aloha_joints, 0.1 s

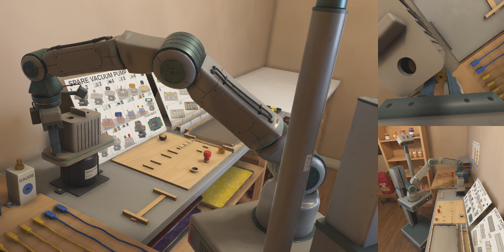R joints -70 47 -28 63 14 77 136, 427 510 151, 6 -10 -99, -100 -1 -6, 24. Torso joints 448. Base. Camera -482 594 563, 82 -44 -35, -44 -89 9
[-1.228, 0.825, -0.486, 1.092, 0.247, 1.336, 2.380, 0.22, 0.448, 0.000, 0.000, 0.000]

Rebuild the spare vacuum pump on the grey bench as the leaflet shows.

[-1.233, 0.821, -0.489, 1.100, 0.243, 1.326, 2.387, 0.00, 0.448, 0.000, 0.000, 0.000]
